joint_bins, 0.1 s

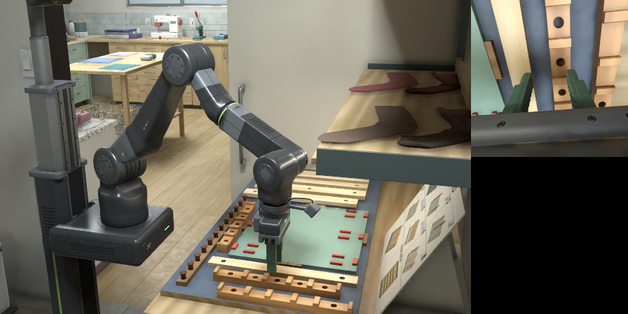R joints 22 50 64 0 65 -21, 599 -284 69, 0 1 -100, -1 -100 -1, 44. Torso joints 444. Base. Camera 858 -1387 685, -29 91 -30, 96 30 -2

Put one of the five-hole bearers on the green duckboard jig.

129 130 125 128 129 127 101 128 128 128 128
